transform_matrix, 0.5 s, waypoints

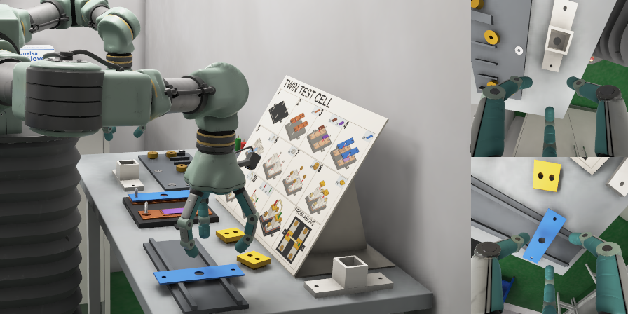R 368 -435 77, 0 0 -100, 0 -100 0, 72, tips 0 -44 146, 38 22 146, -38 22 146. L 346 220 99, 0 0 -100, -72 -69 -1, 64, tips 0 40 147, 34 -20 147, -34 -20 147. Base. Camera 10 -1537 535, 32 91 -27, 95 -32 4
right matrix: 1.000 0.000 0.002 0.368 0.000 -1.000 0.004 -0.435 0.002 -0.004 -1.000 0.077; gripper: 0.072; thumb: 0.000 -0.044 0.146; index: 0.038 0.022 0.146; middle: -0.038 0.022 0.146
left matrix: 0.689 -0.725 0.004 0.346 -0.725 -0.689 0.004 0.220 0.000 -0.005 -1.000 0.099; gripper: 0.064; thumb: 0.000 0.040 0.147; index: 0.034 -0.020 0.147; middle: -0.034 -0.020 0.147
base: 0.000 0.000 0.000

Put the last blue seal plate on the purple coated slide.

right matrix: 1.000 0.008 -0.006 0.369 0.008 -1.000 0.000 -0.435 -0.006 0.000 -1.000 0.023; thumb: 0.000 -0.044 0.147; middle: -0.038 0.022 0.147
left matrix: 0.689 -0.724 0.004 0.345 -0.724 -0.689 0.004 0.220 0.000 -0.005 -1.000 0.099; middle: -0.034 -0.020 0.146
